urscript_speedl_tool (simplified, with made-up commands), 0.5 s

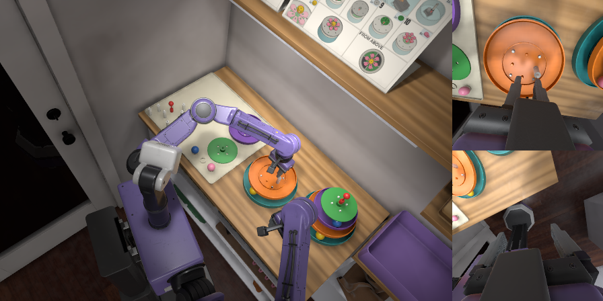R 256 1001 314, 0 100 0, 43 0 -90, 94. L 317 1218 673, 1 100 1, 65 0 -76, 28. Base. Camera 1367, 7 84 53, 100 -8 0

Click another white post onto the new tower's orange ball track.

right: speedl(in_tool([0.000, 0.000, 0.000, 0.00, 0.00, 0.00]), a=5)
right: rq_move(0)
left: speedl(in_tool([-0.082, -0.219, -0.022, 0.00, 0.00, -0.08]), a=5)
left: rq_move(172)
set_base([0.000, 0.000, 0.000])
